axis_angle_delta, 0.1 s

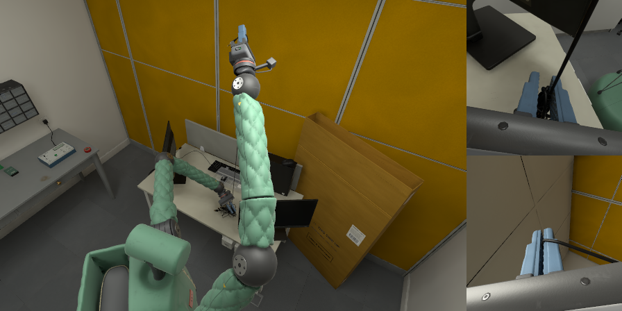R 461 417 1485, 16 84 53, 48 40 -78, 2. L 524 639 131, 36 -80 -49, -93 -37 -8, 15. Camera 199 -455 1793, 20 69 -69, 97 -25 3

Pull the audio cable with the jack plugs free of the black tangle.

right position: -0.1 -0.7 0.9; rotation: -0.30 -0.90 -0.32 0.5; gripper: 0.0
left position: -0.1 0.1 -0.5; rotation: 1.00 0.04 0.07 0.3; gripper: 1.5
